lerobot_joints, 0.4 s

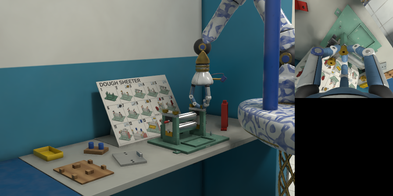R joints -38 20 23 129 -14 33 -62, 242 294 151, 0 1 -100, -68 73 0, 17, tips 0 -18 145, 13 9 144, -13 10 145. Torso joints 589. Base. Camera -1121 775 407, 97 -17 -15, -18 -98 -3
{"j1.pos": -37.6, "j2.pos": 19.9, "j3.pos": 22.9, "j4.pos": 129.4, "j5.pos": -13.9, "j6.pos": 32.6, "j7.pos": -62.1, "grip.pos": 12, "thumb_x.pos": 0.0, "thumb_y.pos": -17.5, "thumb_z.pos": 144.9, "index_x.pos": 13.4, "index_y.pos": 9.1, "index_z.pos": 144.4, "middle_x.pos": -12.7, "middle_y.pos": 10.1, "middle_z.pos": 144.7, "t1.pos": 589.0, "forward.pos": 0.0, "left.pos": 0.0, "turn_left.pos": 0.0}

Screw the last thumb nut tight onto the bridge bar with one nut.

{"j1.pos": -42.8, "j2.pos": 19.1, "j3.pos": 16.7, "j4.pos": 129.2, "j5.pos": -10.0, "j6.pos": 32.6, "j7.pos": -38.3, "grip.pos": 11, "thumb_x.pos": 0.0, "thumb_y.pos": 8.0, "thumb_z.pos": 129.1, "index_x.pos": -15.6, "index_y.pos": -10.9, "index_z.pos": 119.4, "middle_x.pos": 16.2, "middle_y.pos": -11.0, "middle_z.pos": 118.7, "t1.pos": 589.2, "forward.pos": 0.0, "left.pos": 0.1, "turn_left.pos": 0.0}
